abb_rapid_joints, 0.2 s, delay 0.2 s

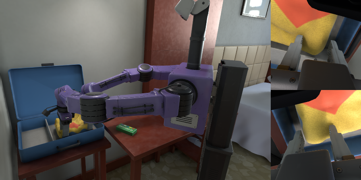R joints 92 -21 67 39 -52 -87 28, 556 147 83, 14 -1 -99, 83 -54 12, 50. L joints 89 41 80 75 -67 -87 -62, 625 255 83, 14 -1 -99, -83 54 -12, 50. Torso joints 661. Base. Camera -8 846 587, 36 -88 -32, -92 -39 4
T_ROB_R: MoveAbsJ [92.2,-21.5,67.3,39.2,-52.0,-87.1,28.1], vmax, fine, tool0;
T_ROB_R: g_MoveTo 49.8;
T_ROB_L: MoveAbsJ [89.3,41.4,79.9,75.5,-66.9,-86.6,-62.4], vmax, fine, tool0;
T_ROB_L: g_MoveTo 49.7;
Set_torso [661.4];
Set_base [0.0,0.0,0.0];

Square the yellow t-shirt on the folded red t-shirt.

T_ROB_R: MoveAbsJ [90.1,-23.2,66.1,36.5,-52.5,-85.9,27.4], vmax, fine, tool0;
T_ROB_L: MoveAbsJ [88.1,41.1,79.3,74.6,-68.1,-84.5,-64.2], vmax, fine, tool0;
